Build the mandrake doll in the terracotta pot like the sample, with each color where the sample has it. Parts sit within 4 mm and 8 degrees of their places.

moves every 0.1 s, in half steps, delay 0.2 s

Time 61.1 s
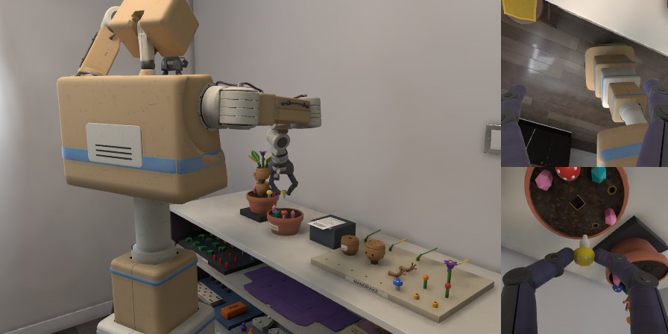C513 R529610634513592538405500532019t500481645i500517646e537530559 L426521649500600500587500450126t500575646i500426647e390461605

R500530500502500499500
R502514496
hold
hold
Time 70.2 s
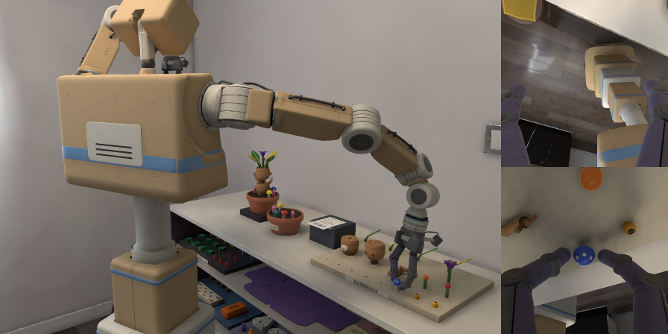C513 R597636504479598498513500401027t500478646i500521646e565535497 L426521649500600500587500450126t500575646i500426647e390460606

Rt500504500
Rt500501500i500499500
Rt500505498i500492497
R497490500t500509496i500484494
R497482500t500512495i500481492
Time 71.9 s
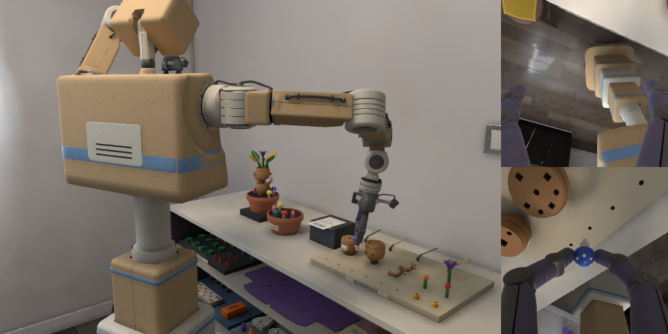C513 R573618542484599503476499403019t500482645i500517646e566524495 L426521649500600500587500450126t500575646i500426647e390460606

R425482612502540499500
R425482609501540502500
R427482608501540502500
R427484608503540500500e481502592
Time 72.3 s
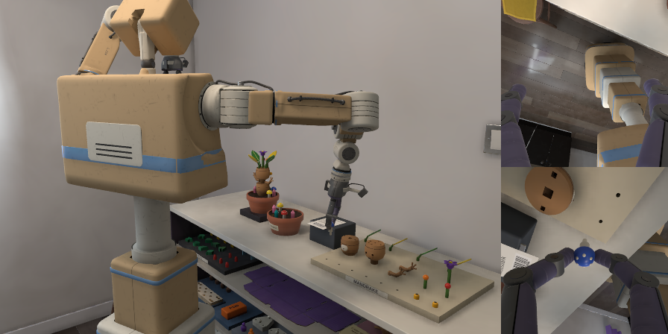C513 R558615565486599508450500413019t500482645i500517646e565526510 L426521649500600500587500450126t500575646i500426647e390460606

R427484608503538500500e473500597
R426482611503540500500
R428480612504540502500
R426482611504540502500
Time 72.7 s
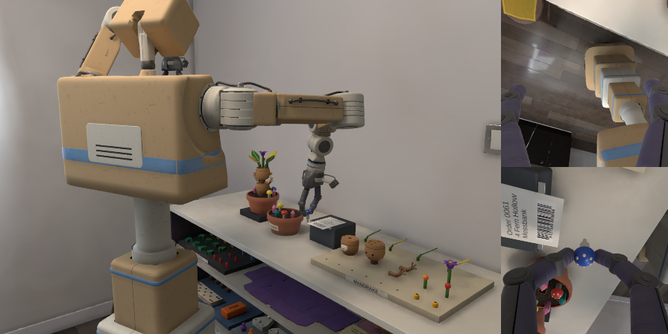C513 R545613586488599512431501428019t500482645i500517646e562526524 L426521649500600500587500450126t500575646i500426647e390461605

R427484608504538502500
R429486607504534502500
R431494600503526500500
R441504586503518500500
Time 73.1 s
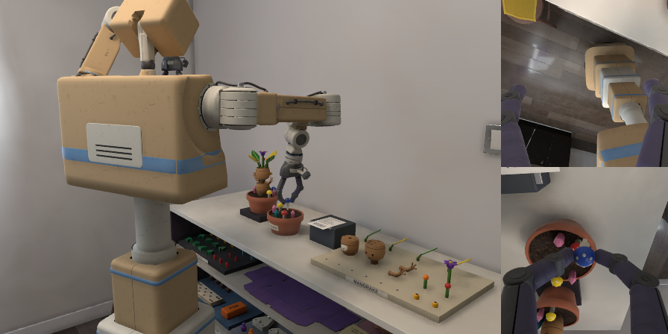C513 R529610612491598518412500453019t500482645i500517646e547527550 L426521649500600500587500450126t500575646i500426647e390461605

R460526558
R479544529
R494542509502500499500
R500530500
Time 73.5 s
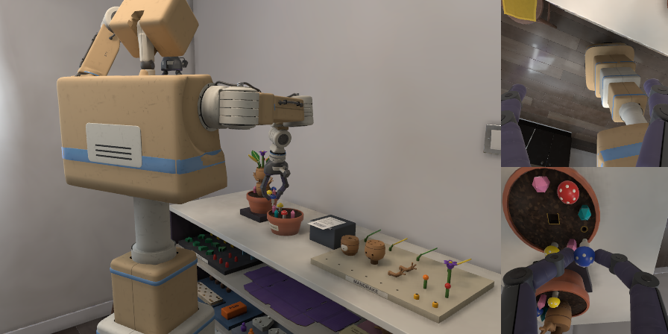C513 R519615626492598519408500460019t500482645i500517646e532530562 L426521649500600500587500450126t500575646i500426647e390461605

R502514496
hold
hold
hold
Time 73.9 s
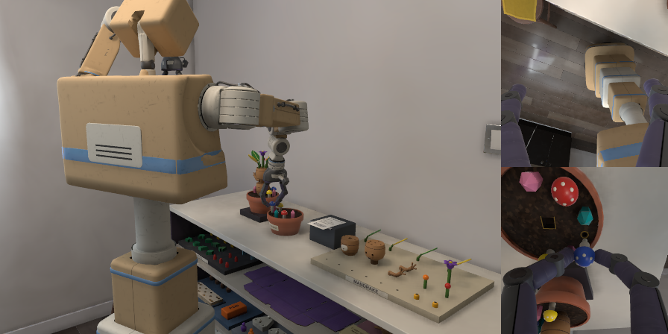C513 R520619627492598519408500460019t500482645i500517646e531533562 L426521649500600500587500450126t500575646i500426647e390461605

hold
hold
R500498493
hold
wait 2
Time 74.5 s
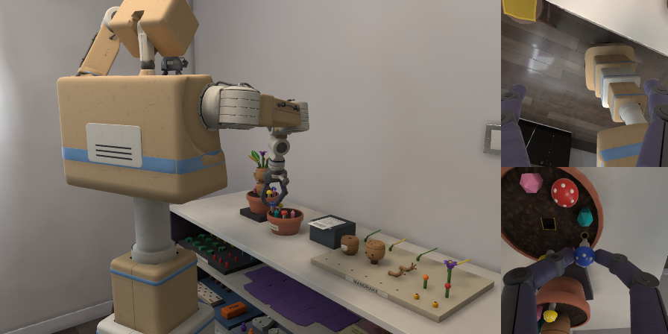C513 R520619626492598519408500460019t500482645i500517646e531533562 L426521649500600500587500450126t500575646i500426647e390461605

R499500496
R501504494502500499500
R501506494500500497500
R499504496
R498502497
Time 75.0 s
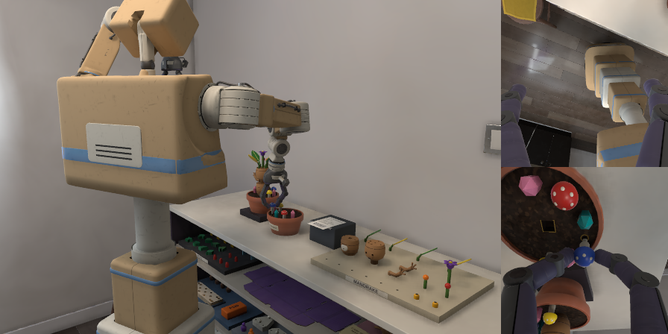C513 R520620626493598520408501460019t500482645i500517646e532534562 L426521649500600500587500450126t500575646i500426647e390461605

R499502496
hold
R499500496
R499502498
